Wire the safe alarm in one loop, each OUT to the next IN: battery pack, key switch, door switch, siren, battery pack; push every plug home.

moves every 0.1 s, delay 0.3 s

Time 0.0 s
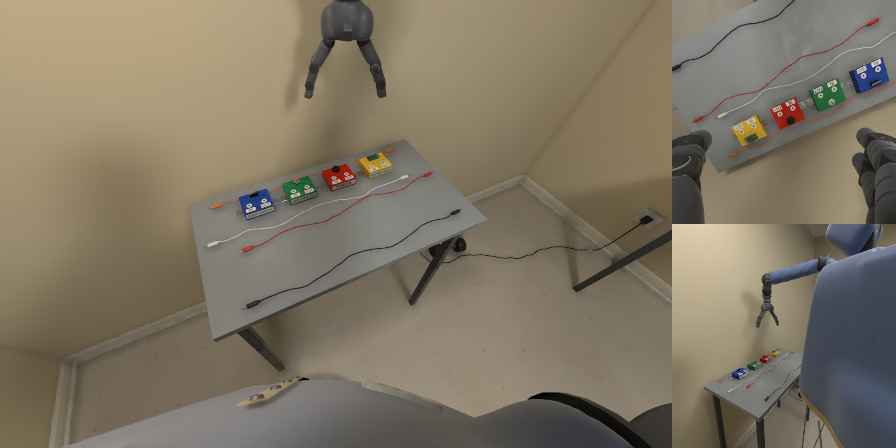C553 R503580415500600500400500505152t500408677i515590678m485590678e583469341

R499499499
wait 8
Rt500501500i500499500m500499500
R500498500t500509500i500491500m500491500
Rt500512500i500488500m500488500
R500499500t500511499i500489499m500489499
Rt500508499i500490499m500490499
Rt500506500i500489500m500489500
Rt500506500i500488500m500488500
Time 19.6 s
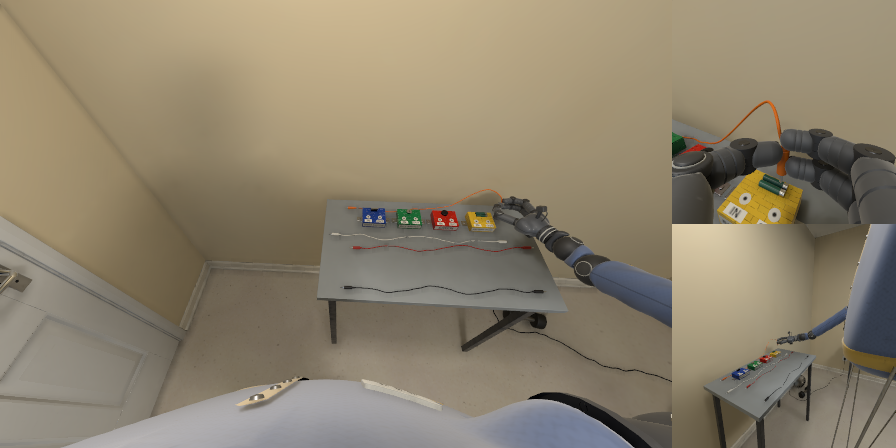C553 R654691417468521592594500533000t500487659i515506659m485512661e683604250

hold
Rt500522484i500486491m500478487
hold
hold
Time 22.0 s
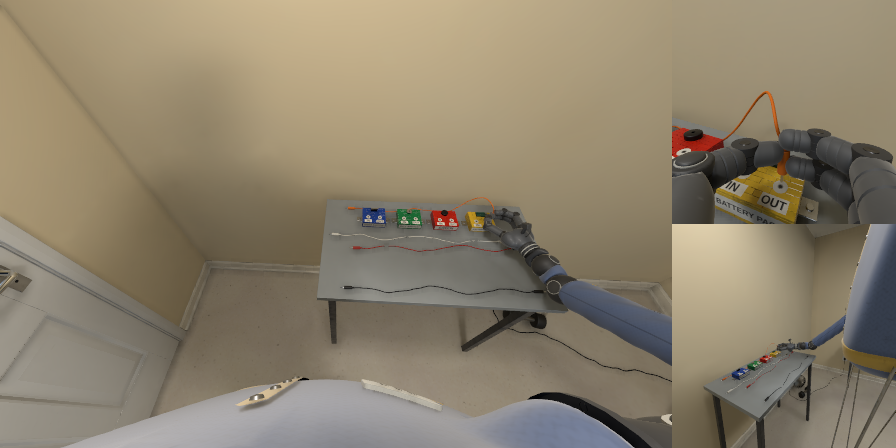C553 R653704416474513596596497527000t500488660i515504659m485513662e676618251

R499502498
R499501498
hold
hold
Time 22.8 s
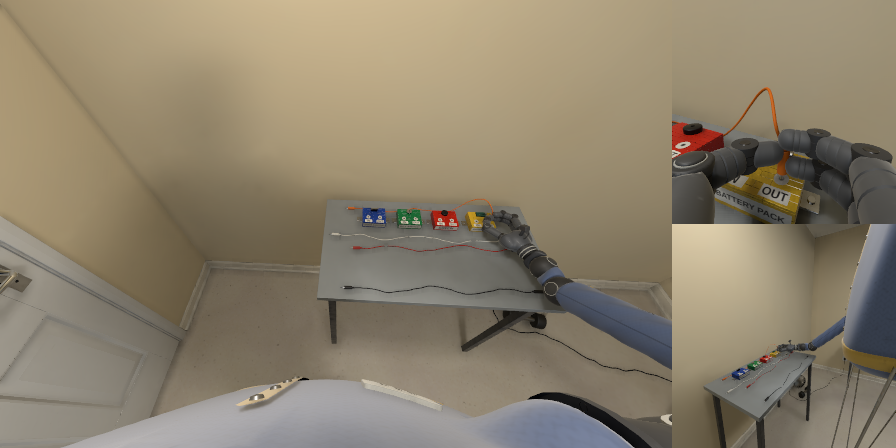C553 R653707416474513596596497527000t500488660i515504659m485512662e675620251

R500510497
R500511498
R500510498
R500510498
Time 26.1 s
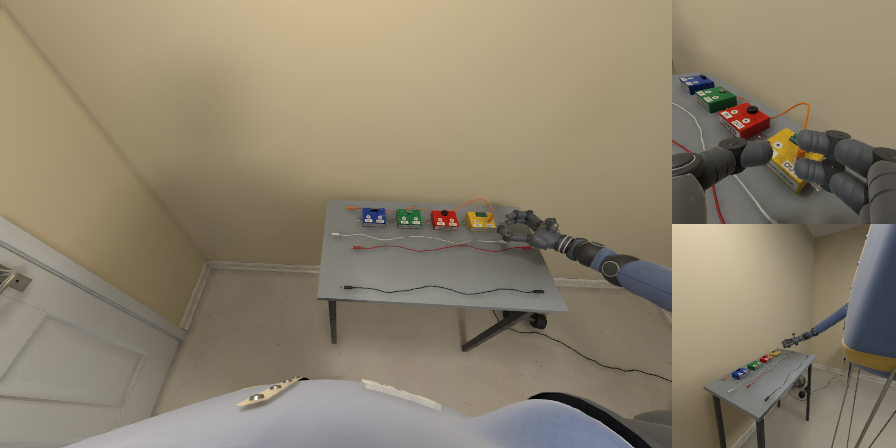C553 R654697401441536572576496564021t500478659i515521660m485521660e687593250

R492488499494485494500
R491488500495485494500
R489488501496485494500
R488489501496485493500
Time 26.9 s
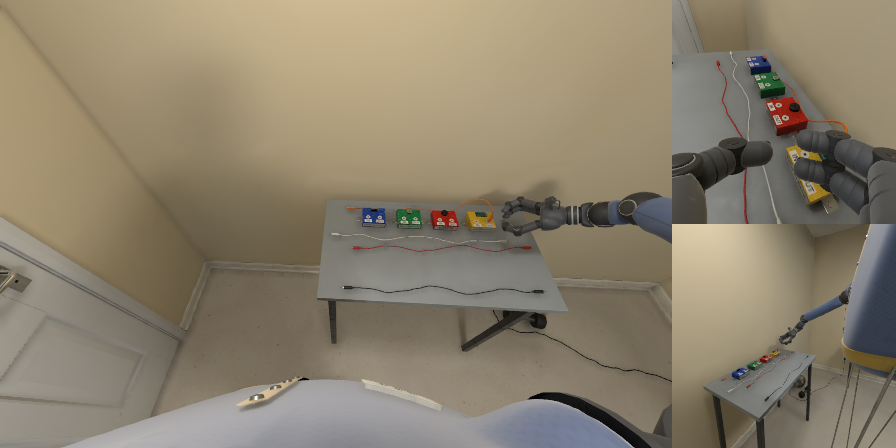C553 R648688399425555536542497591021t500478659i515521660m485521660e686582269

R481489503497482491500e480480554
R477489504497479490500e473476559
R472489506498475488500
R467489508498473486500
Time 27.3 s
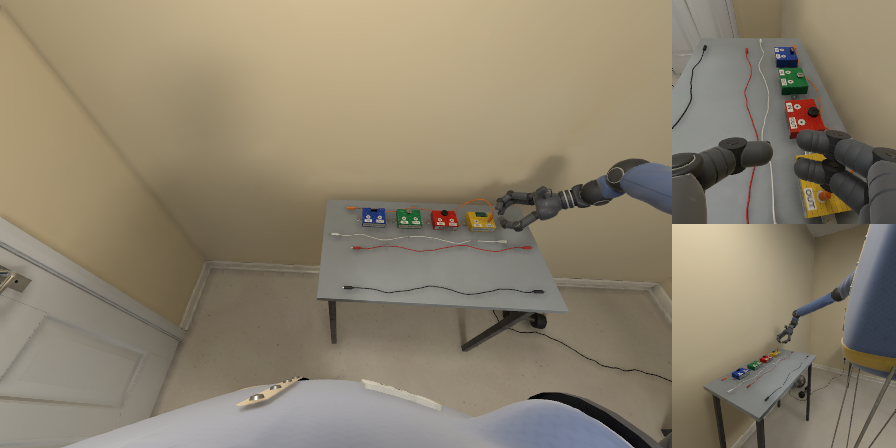C553 R642685400425565516520499598021t500478659i515521660m485521660e681576285

R460488510500469485500
R454489511501465484500
R449490512503463484500e442469569
R445492512505461484500
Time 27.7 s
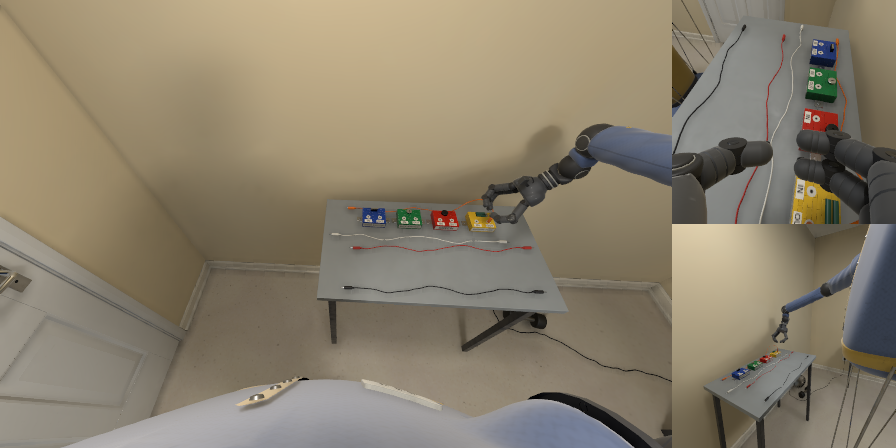C553 R632682401436576491487500599021t500478659i515521660m485521660e671565307

R444494512507461486500
R443496512508461488500
R442498513510460490500e446478540
R441499514511460492500
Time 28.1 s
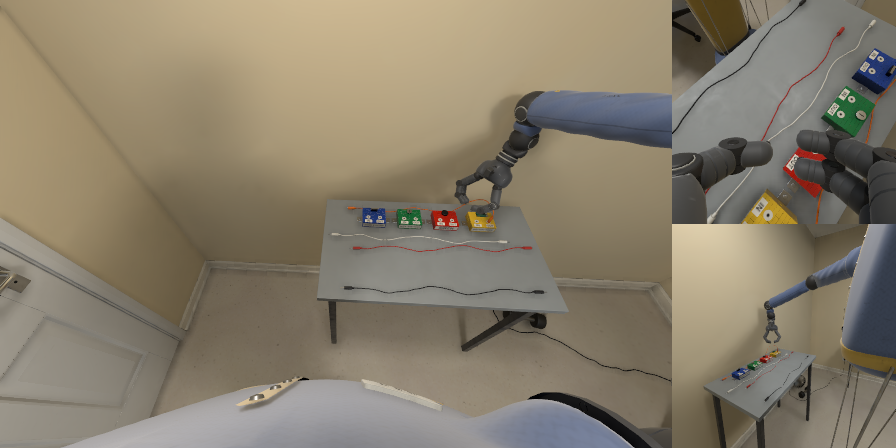C553 R612680405465588469439503579021t500478659i515521660m485521660e651552332

R441500513511460494500e454490528
R441502512511459496500
R441503513511459498500
R441503514511459500500
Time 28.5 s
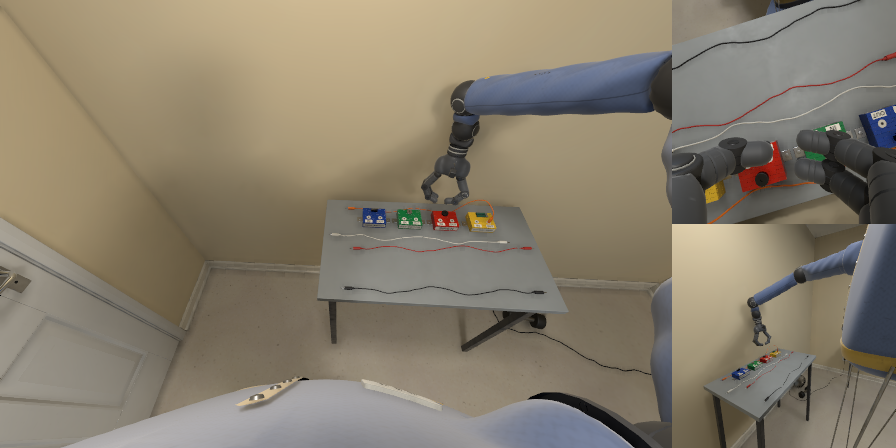C553 R586680412500596473404507526021t500478659i515521660m485521660e626541350

R442507514510458502500e468492514
R442509515509457504500e476505511
R443511516508457505500e484515508
R445515517507458506500e485515507
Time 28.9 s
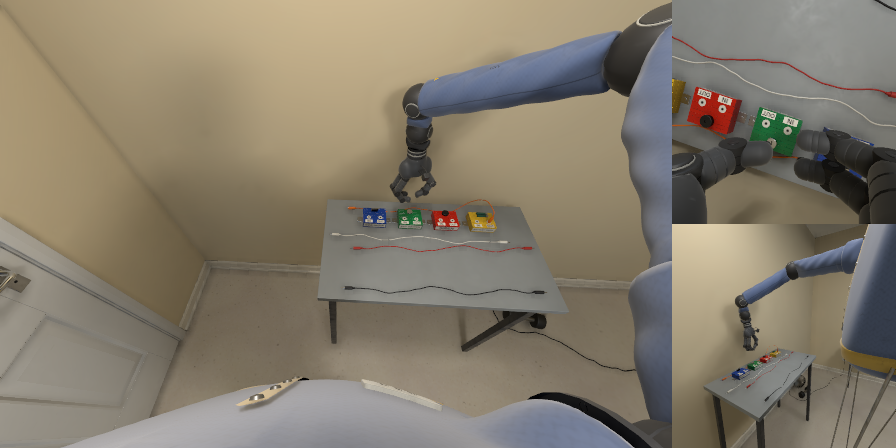C553 R565681418513599490404510473021t500478659i515521660m485521660e614538356

R447520518505459507500e481515508
R449524519504461508500
R455529520503465507500
R464534519502471506500
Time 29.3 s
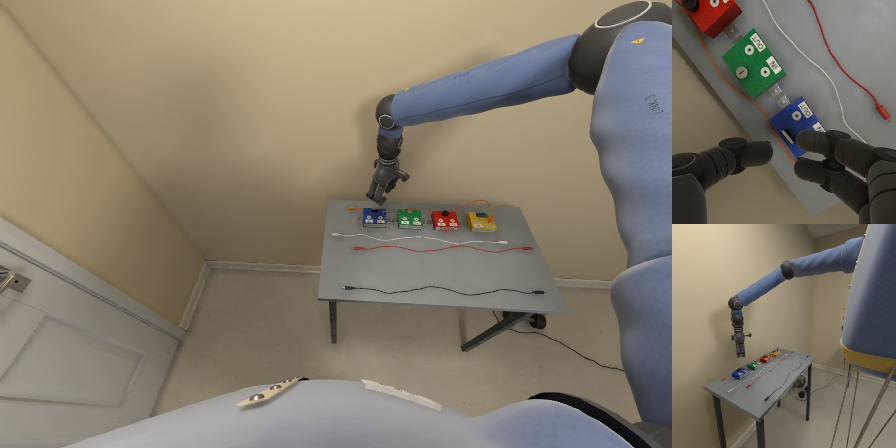C553 R541687425507599508438510422021t500478659i515521660m485521660e604540360

R476534516502481505500e486541504
R486531511501489504500
R495525507501495502500
R498517505501498501500
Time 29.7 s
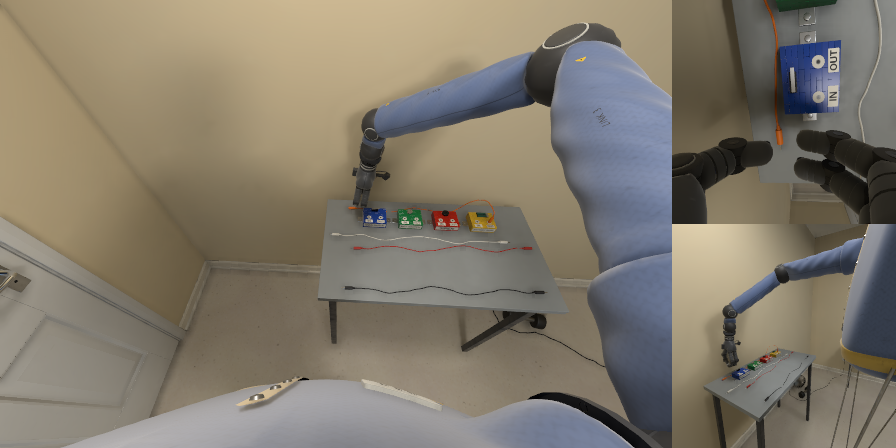C553 R520702435492599511489510401021t500478659i515521660m485521660e591553365

R500509502
hold
hold
R499499499
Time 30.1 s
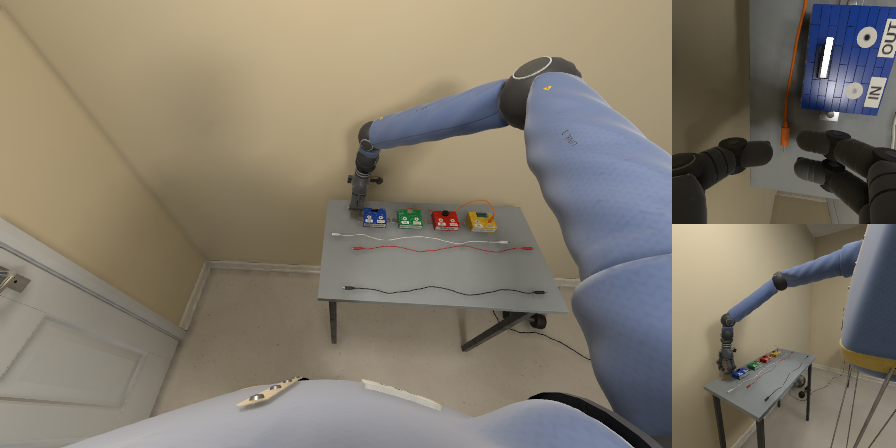C553 R517711438489599510496510401021t500478659i515521660m485521660e588560365

R499504499500500500500
R499510499499500500500e496517499
R500514499496500500500e493528499
R500515499493499500500
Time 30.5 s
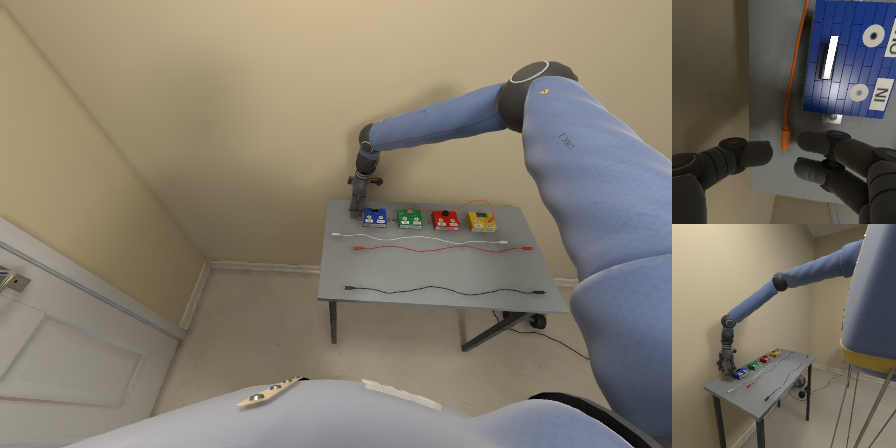C553 R517712438488599511496510401021t500478659i515521660m485521660e588561365

R500514499493499500500
R498511499496500500500
R499508499
R500505498
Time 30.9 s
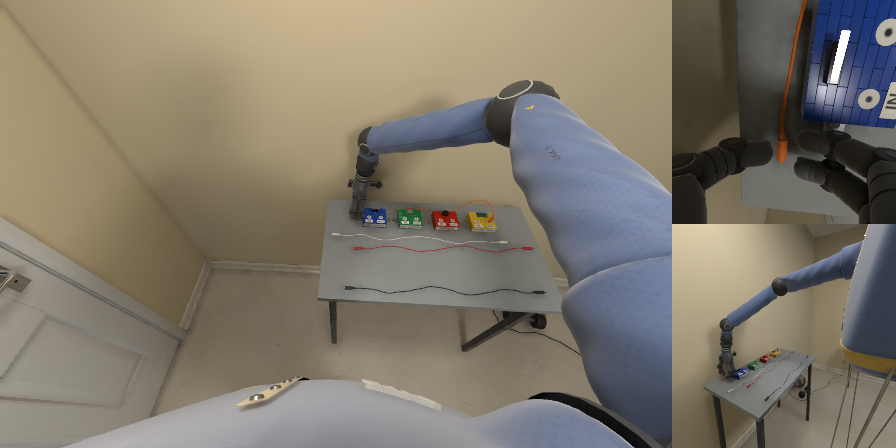C553 R517719438488599503497503400021t500478659i515521660m485521660e585569365

R500502499500500500500
hold
hold
hold
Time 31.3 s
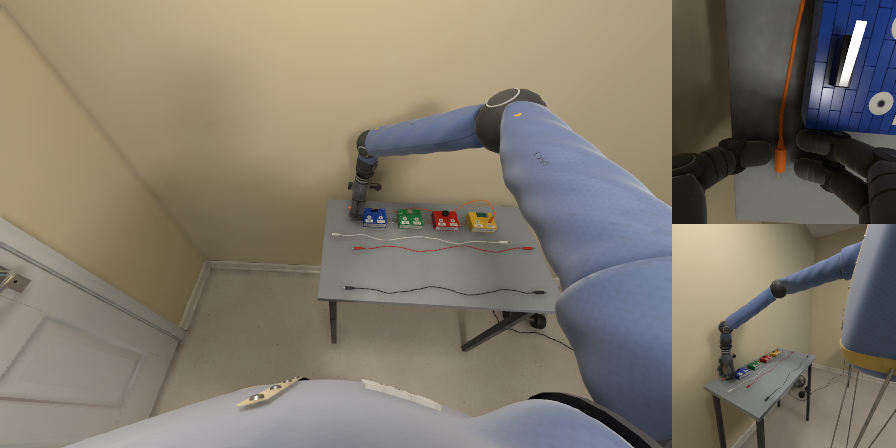C553 R518723437488599501497500400021t500478659i515521660m485521660e582572365

hold
R498499499
Rt500505500i500495500m500495500
hold
R499499499i500495500
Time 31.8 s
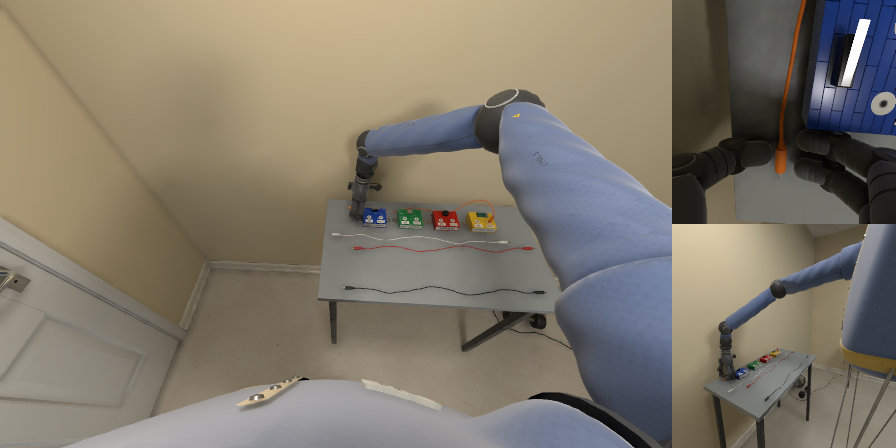C553 R517723438488599501497500400021t500478659i515521660m485521660e582573365

Rt500503500i500495500m500495500
Rt500503500i500496500
Rt500503500i500496500m500495500
Rt500504500i500496500m500495500
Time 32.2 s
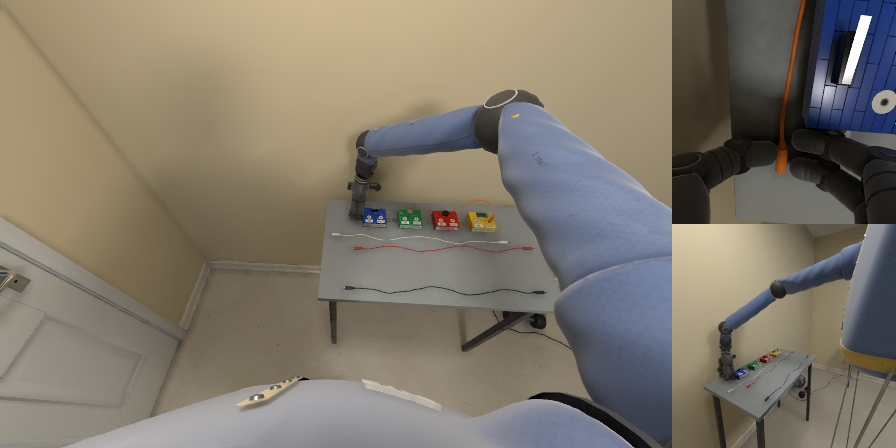C553 R517723438488599501497500400011t500482659i515516660m485516660e581573365

Rt500504500i500496500m500495500
Rt500499500i500499501m500501500
R499500499t500502498i500499499m500498498
Rt500504497i500497498m500496498
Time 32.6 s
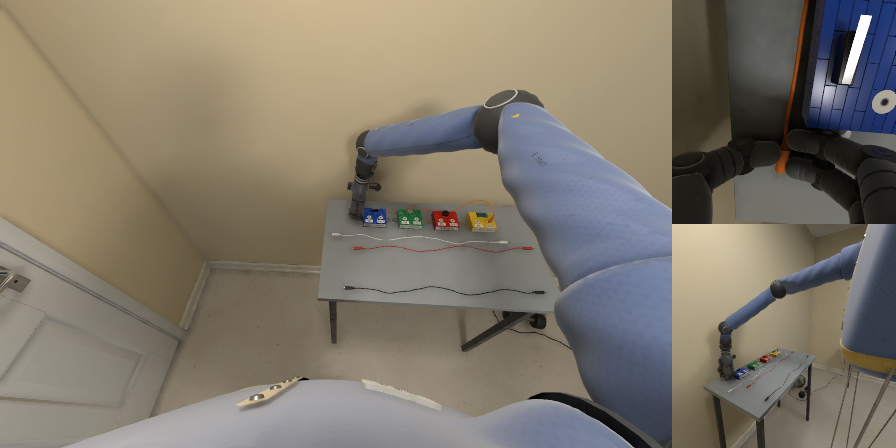C553 R517723438488599501497500400004t500486659i515511660m485512660e581573365

Rt500504498
hold
hold
R499495499t500505498i500496499m500495498
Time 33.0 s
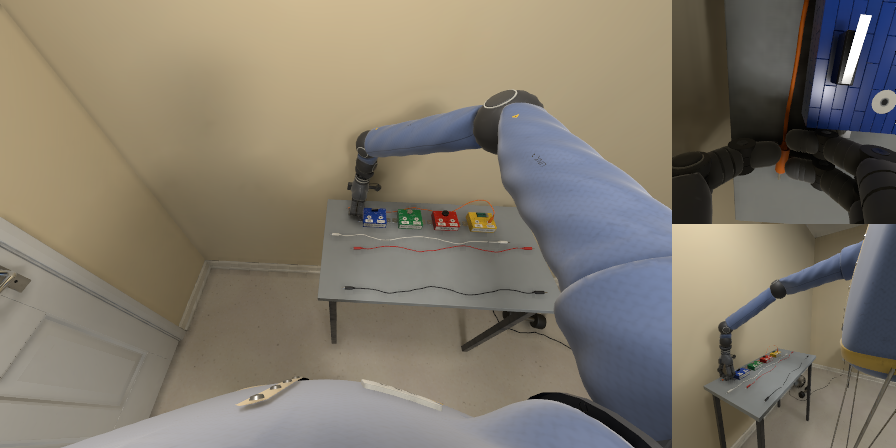C553 R517723438488599501497500400003t500486658i515511659m485512660e581573365

R499490499
R500482499t500506497i500496498m500494497
R500474497500501500500i500495498
R501465495500506500500t500507496
R504459493500512499500i500495497m500493496
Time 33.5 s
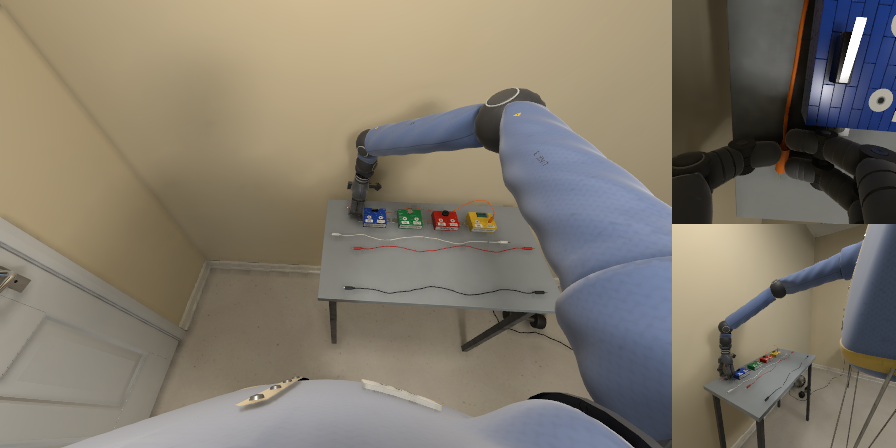C553 R517721437488599501497500400003t500486659i515510660m485512661e583570365

R509460488499525498500
R513464484498538497500t500509495i500494497m500492496e526490494
R515472483498544497500e523497494
R514477486497545497500e517501494
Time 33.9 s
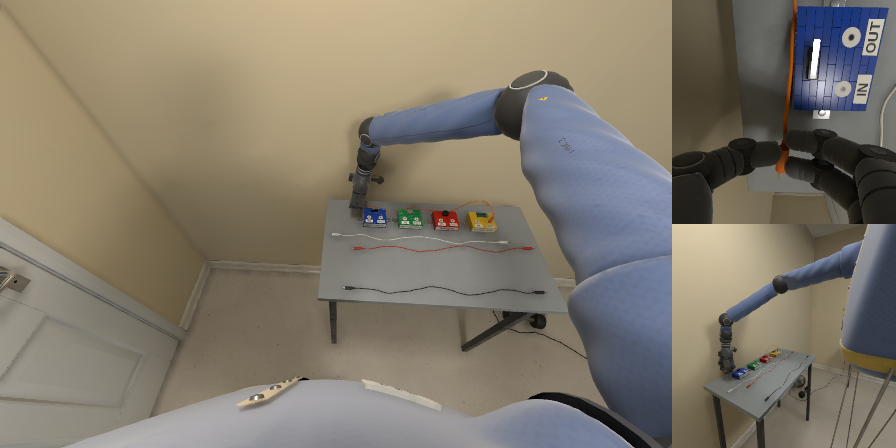C553 R518708436488599502488501401002t500486659i515510660m485512661e590563364

R512482488496545497500t500510494i500493496m500491495e511506495
R511485489496545498500e506508498
R509486491496545498500e505509497
R509486492496546499500t500511493i500492495m500490494e504509498
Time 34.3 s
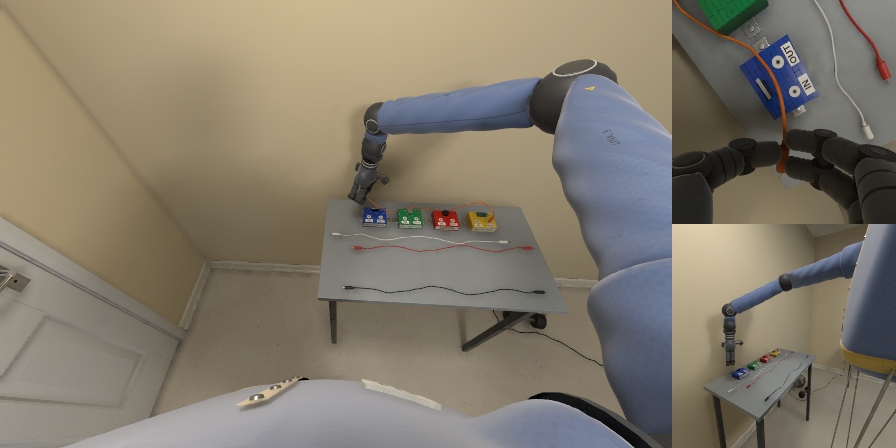C553 R524695430494600506433500426002t500486659i515510660m485512661e601559361

R508489493495546499500
R507488495495545500500t500512492i500491495m500489494e504508497
R507488496495545501500e502492500
R508489496494545502500e503484500
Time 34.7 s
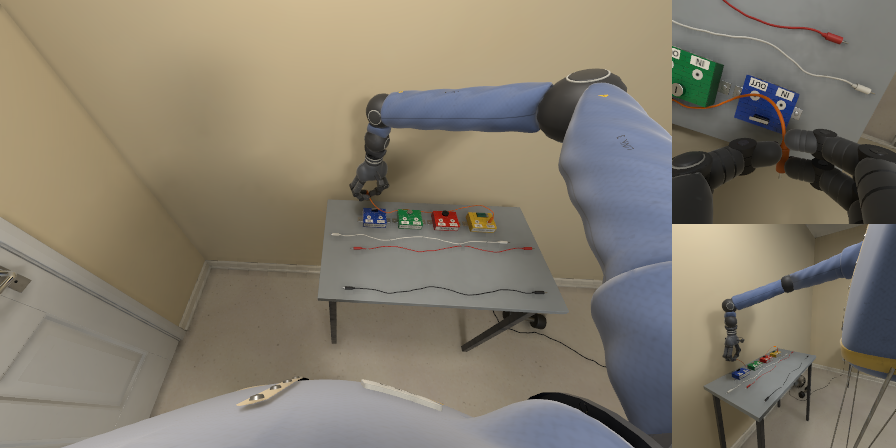C553 R529690426499600502401500485002t500486659i515510660m485512661e606562359

R509489496493544504500t500514492i500491495m500488494e512496495
R511491495492543507500e525513487
R513492495492540509500t500514491i500490494m500487493
R514492495493537511500t500515490i500489494m500486492
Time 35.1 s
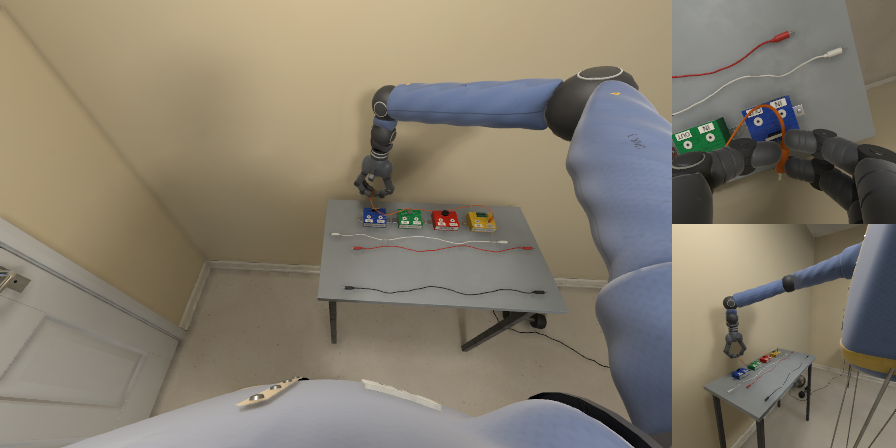C553 R533685424497600495413499550002t500486659i515509659m485511660e608560358

R514494494494535514500e547534468
R517494493495534518500e556537458
R519496492497533520500t500516489i500488493m500485492e560536449
R519497492500531522500e560536442
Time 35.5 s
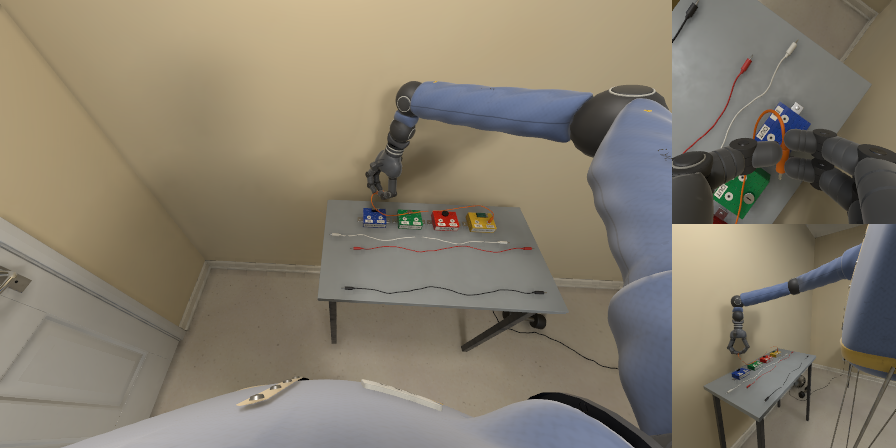C553 R538682423480598491457500590001t500487659i515509659m485512661e622567351

R519499492502529523500t500517488i500487493m500484491e557537436
R519499492504526522500
R518500493506525521500t500518487i500486492
R516502494508523520500
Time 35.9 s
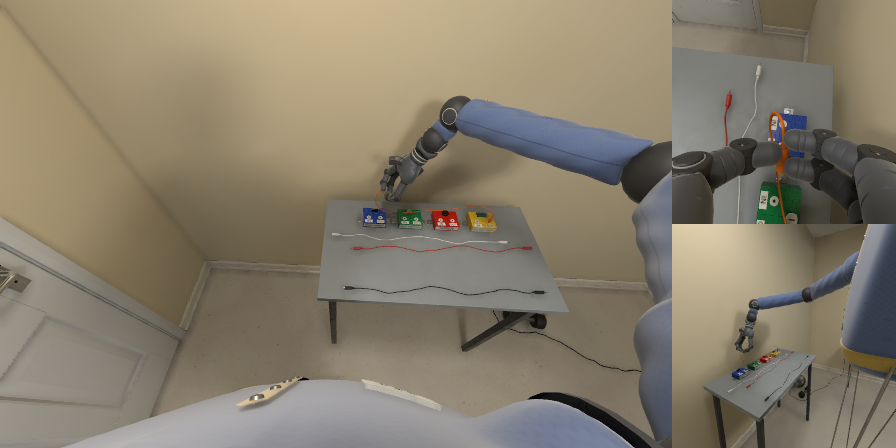C553 R546680420449586506510500599001t500487659i515509659m485511661e653584324

R515503495509522518500t500519486m500483490
R513503495510522516500
R513504496511523515500t500520486i500485491m500482490e517524449
R512505496512523514500
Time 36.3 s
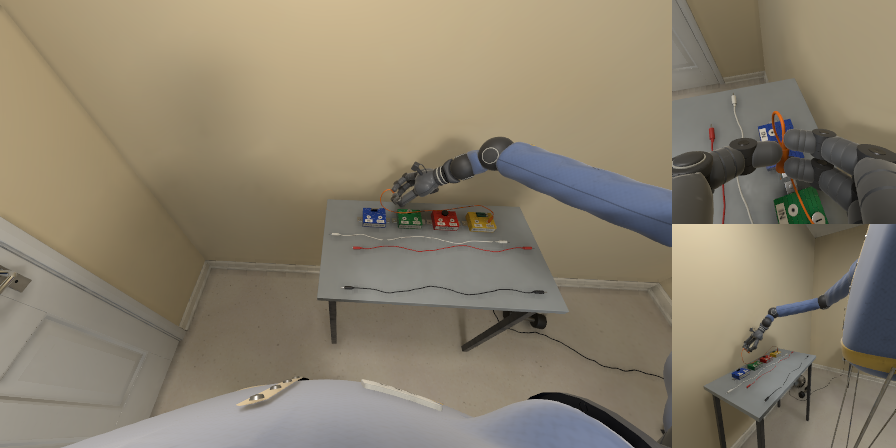C553 R553681419434568532544500590001t500487659i515509660m485511661e668597299

R512508497513523512500t500521485i500484490m500482489
R512510497514523511500
R512513498515524510500
R512516499516526508500t500522484i500483490m500481489e481548476
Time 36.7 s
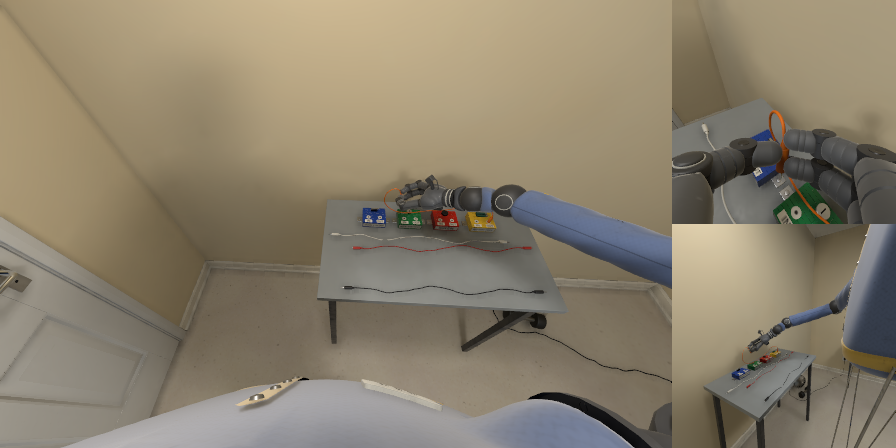C553 R559682419436550558568501573001t500487659i515509660m485511661e673604284

R510523499514524506500t500523483i500483489m500480488e474552483
R508527499512520505500e469552489
R504527498509514503500e471543493
R501523498505509501500t500524482i500482488m500479487e478529497
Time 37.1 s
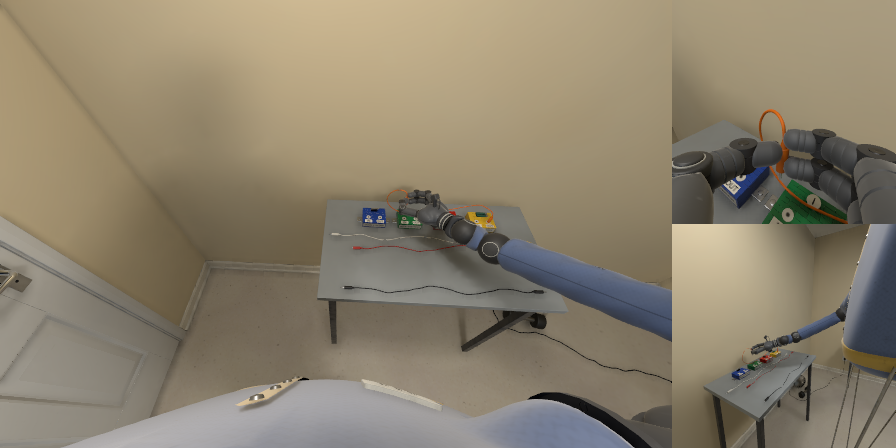C553 R565687420456529585589500546001t500487660i515509660m485511661e670619272

R499514499t500523483i500483489m500480488
R498506499t500522484i500483490
R498500499501501499500t500519486i500486491m500483490
hold
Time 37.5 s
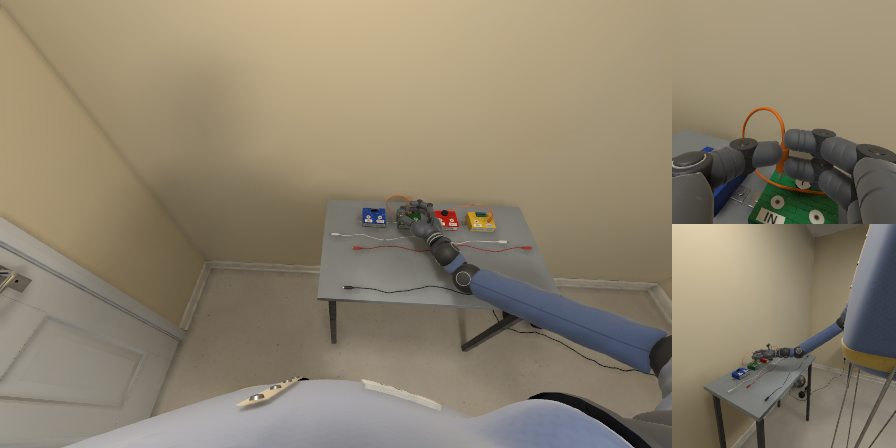C553 R569698420473516595596501528001t500487660i515509660m485511661e660635268

hold
R499499500
R498505500501500499500
R497511500503500498500
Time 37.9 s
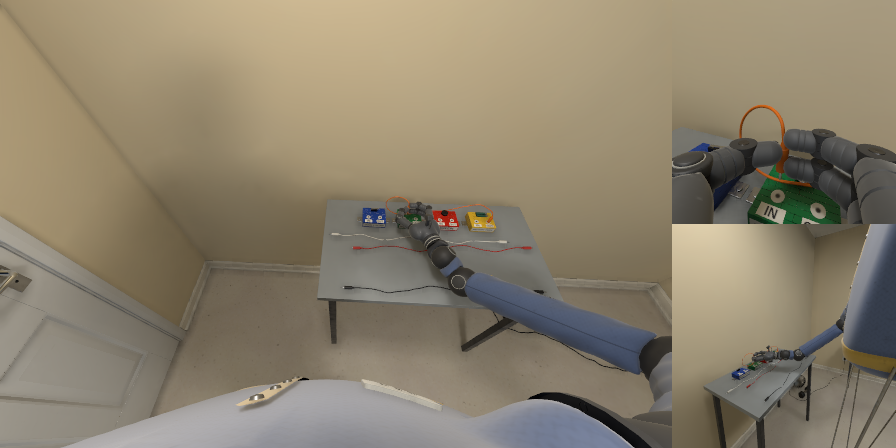C553 R569700420474516595597500526001t500487660i515509660m485511661e659637268

R497512499503499498500
R497509499502499498500
R498506499501500498500
R499505499
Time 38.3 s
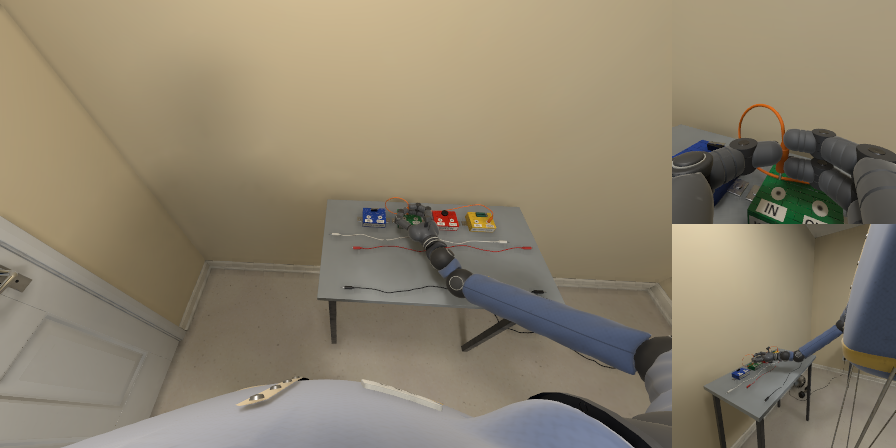C553 R568702420474514596597498526001t500487660i515509660m485511661e657639268

R499504499
R499503499
R499503499
R499503499
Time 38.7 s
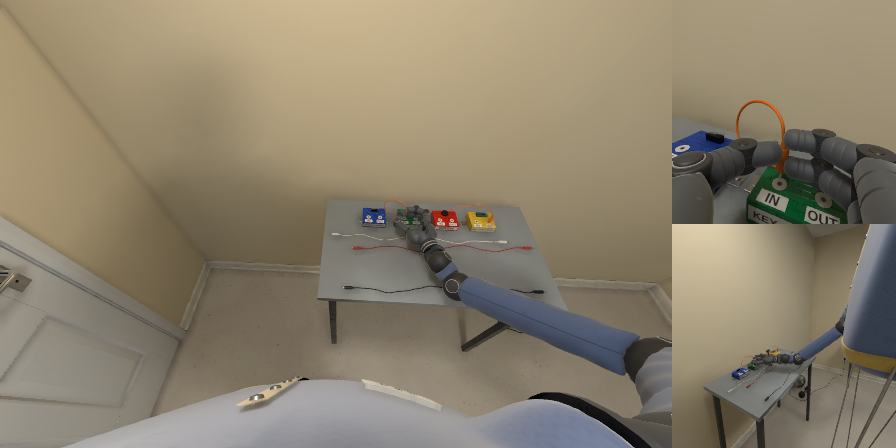C553 R568706420474513596596495527001t500487660i515509660m485511661e655642268

R499502499t500521486i500485491m500482490
hold
Rt500522485i500484490m500481489
Rt500524482i500482488m500479487
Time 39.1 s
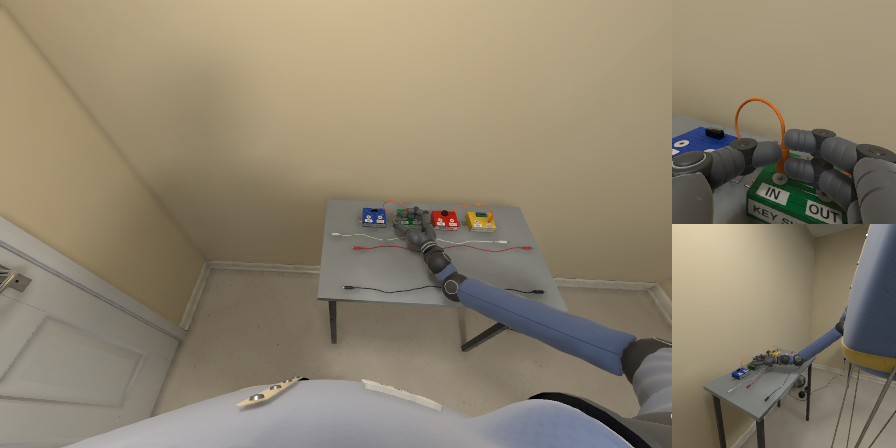C553 R568708420474513596596495527001t500487660i515509660m485511661e654643268

R499500500t500526480i500480487m500477485
R499504500
R499509500
R499510499
R499510499
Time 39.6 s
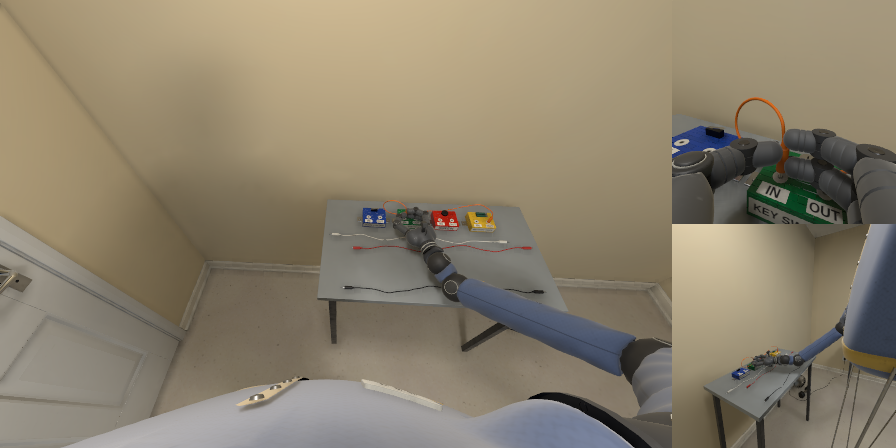C553 R568708421474513596596495527001t500487660i515509660m485511661e654643268

R499510500
R499510500
R499510500
hold
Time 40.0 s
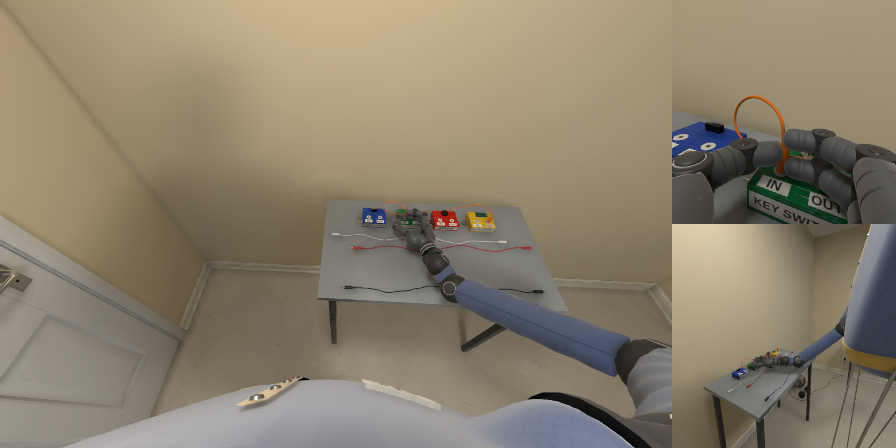C553 R568711421474512596596495527000t500487660i515509660m485511661e652645269

R499511500
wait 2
R499499500
hold
R499500500t500518486i500487491m500484489
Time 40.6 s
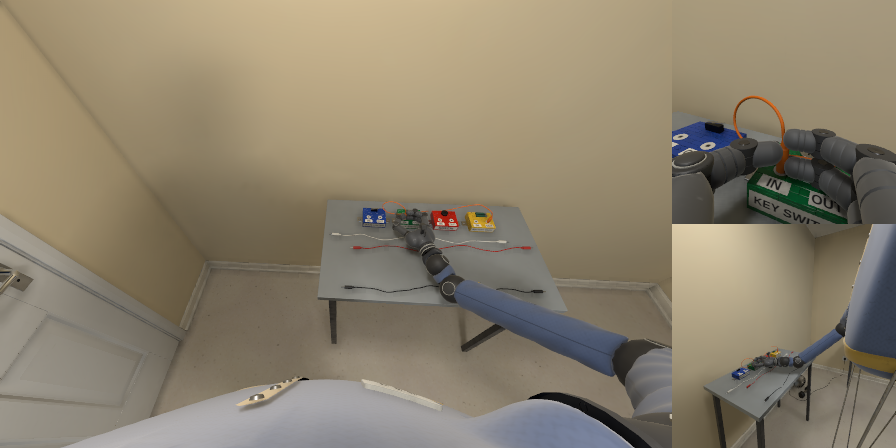C553 R568711422474512596596495526000t500487660i515509660m485511661e652645270

Rt500503494i500501497m500498495
Rt500492499i500511500m500508499
Rt500490500i500513501m500510500
Rt500490502i500512502m500510501
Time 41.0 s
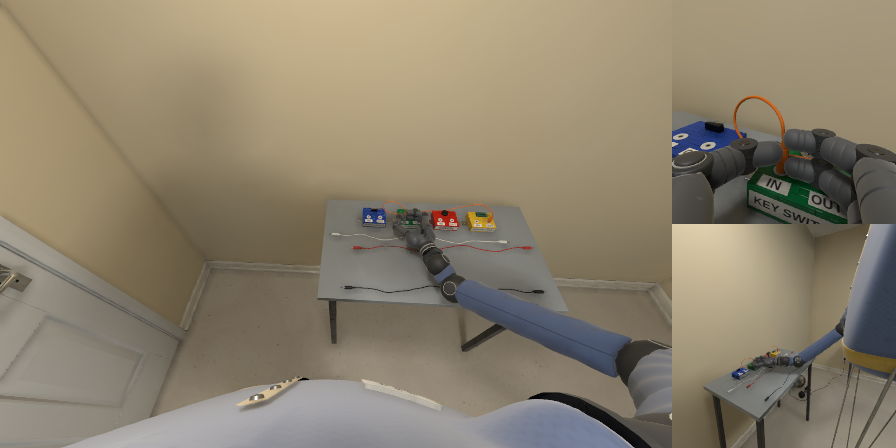C553 R568710421474513596596495527001t500487660i515509660m485511661e653644268

Rt500496501i500505501m500508501
Ri500501500m500505500
Ri500499500
hold
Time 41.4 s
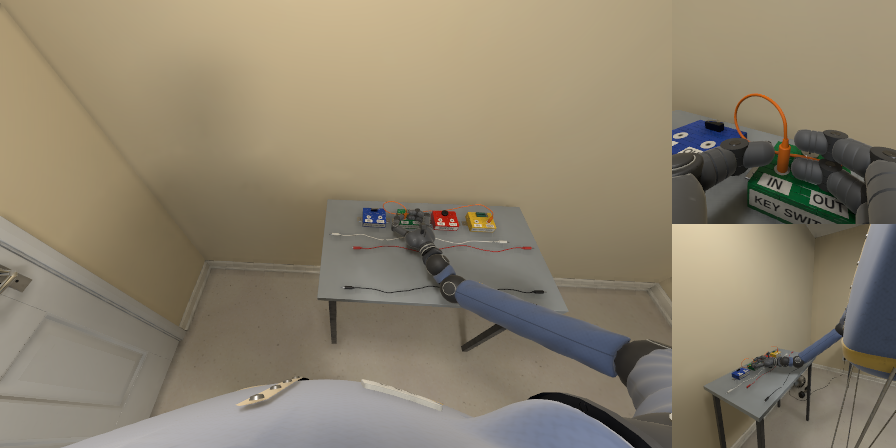C553 R568711420474513596596495527022t500477659i515522660m485521660e653644268

Rt500501500m500498500
Rm500497500
Rm500497500
R499498498
R500497495
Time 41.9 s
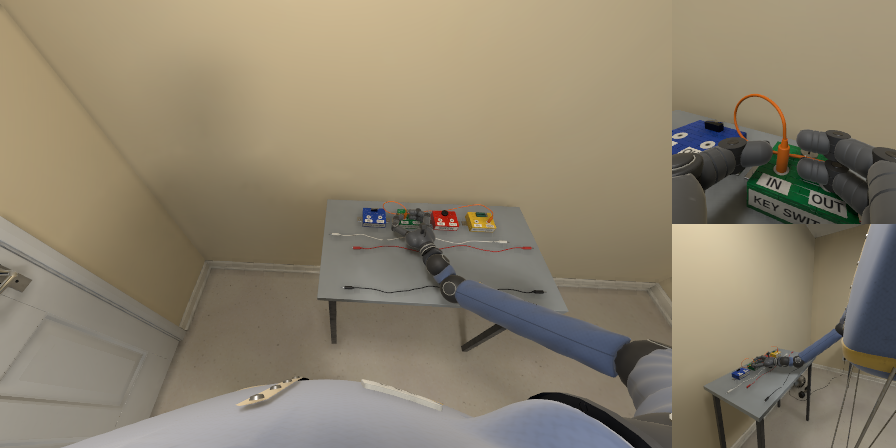C553 R568711420474513596596495527023t500477659i515521660m485524660e653644268

R502495490500499500500
R504490482500496500500
R506485477499492500500
R511477474497485499500e536463482
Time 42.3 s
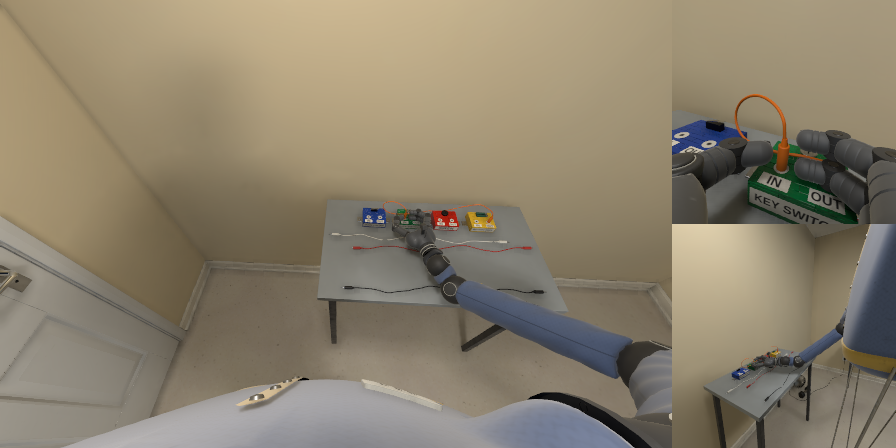C553 R569710418474513596596495527021t500478659i515521660m485521660e654643266

R514470475495478497500e544448485
R517465480493473496500e546434494
R518464487491470495500
R521468493490471493500e528444508
